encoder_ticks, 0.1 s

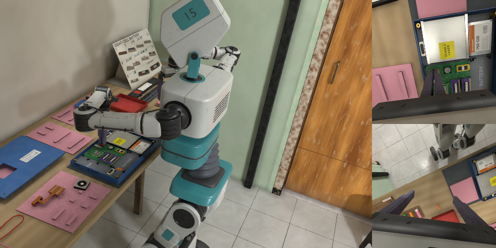R joints 96 88 -86 133 -83 97 -102, 304 -355 175, 0 0 -100, 55 83 0, 128. L joints 80 15 -94 85 -98 83 -20, 466 28 38, -1 -1 -100, -100 1 1, 4. Torso joints 366. Base. Camera -409 1313 1094, 29 -81 -51, -91 -40 12
3140,3054,1070,3557,1103,3152,889,128,2963,2221,979,3013,931,2988,1822,4,366,0,0,2048

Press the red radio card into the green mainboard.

3140,3054,1070,3557,1103,3152,889,128,2958,2219,976,3010,927,2982,1820,7,366,0,0,2048
